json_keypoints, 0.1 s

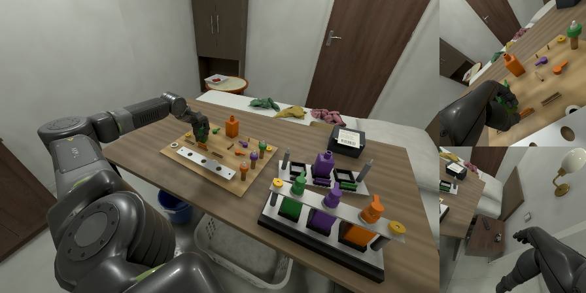R 363 -333 1191, 0 0 -100, 100 0 0, 96, tips 15 -12 123, 21 106 124, 4 106 125, -13 107 122, -28 104 102. L 371 660 928, 0 0 -100, -95 -30 0, 15, tips 14 -32 125, 23 -62 125, 6 -62 125, -10 -40 66, -22 -39 59. Base. Head 54 37. Camera 61 72 1394, 44 64 -62, 81 -59 -3
{"right": {"points": [363.0, -333.6, 1311.5, 304.9, -333.5, 1191.5, 420.9, -333.5, 1191.4], "thumb": [15.0, -12.1, 123.1], "index": [21.1, 105.7, 124.2], "middle": [4.0, 106.3, 125.3], "ring": [-12.5, 106.7, 121.6], "little": [-28.1, 104.4, 102.2]}, "left": {"points": [371.1, 659.4, 1048.5, 354.8, 654.2, 928.4, 388.2, 664.9, 928.5], "thumb": [14.4, -32.0, 124.5], "index": [23.3, -62.2, 125.1], "middle": [6.0, -62.1, 124.9], "ring": [-10.2, -40.3, 65.9], "little": [-21.7, -39.5, 59.4]}, "base": [0.0, 0.0, 0.000], "head": [0.942, 0.647]}

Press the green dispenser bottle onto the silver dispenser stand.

{"right": {"points": [362.9, -333.6, 1311.5, 304.7, -333.4, 1191.6, 420.7, -333.4, 1191.4], "thumb": [14.9, -12.0, 123.1]}, "left": {"points": [373.6, 656.6, 1047.6, 357.3, 651.4, 927.6, 390.6, 662.0, 927.7], "thumb": [14.6, -32.0, 124.5], "middle": [6.0, -61.7, 124.9], "ring": [-10.2, -40.3, 65.3], "little": [-21.4, -39.5, 59.4]}, "base": [-0.2, 0.0, 0.000]}
